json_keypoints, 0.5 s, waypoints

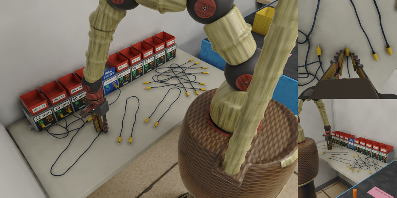R 568 127 23, 0 0 -100, -100 -8 0, 26. Base. Camera -44 602 883, 43 -60 -68, -82 -57 -2
{"arm": {"points": [567.7, 127.1, 142.5, 590.6, 128.9, 22.5, 544.8, 125.3, 22.5]}, "base": [0.0, 0.0, 0.000]}

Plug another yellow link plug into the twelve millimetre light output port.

{"arm": {"points": [566.8, 126.5, 139.1, 577.3, 127.5, 19.1, 557.3, 125.9, 19.1]}, "base": [0.2, 0.0, 0.000]}
